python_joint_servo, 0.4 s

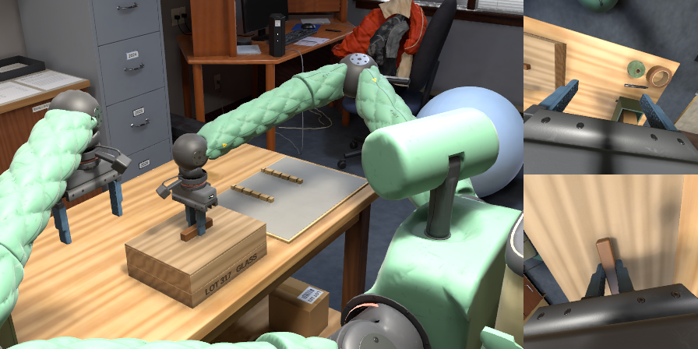R joints 118 36 -113 113 -71 77 -17, 687 -80 110, 0 -1 -100, 100 -3 0, 20. L joints 127 57 -97 116 118 -103 60, 610 278 325, 0 0 -100, 0 100 0, 110. Torso joints 491. Base. Camera -214 875 883, 53 -73 -43, -81 -58 -2
right.servo_j([2.062, 0.624, -1.964, 1.974, -1.246, 1.343, -0.303])
right.gripper.move(0.020)
left.servo_j([2.217, 1.003, -1.700, 2.017, 2.062, -1.793, 1.048])
left.gripper.move(0.110)
torso.move(0.491)
base.move(0.000, 0.000, 0.000)

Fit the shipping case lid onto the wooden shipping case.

right.servo_j([2.062, 0.625, -1.964, 1.975, -1.246, 1.344, -0.305])
right.gripper.move(0.042)
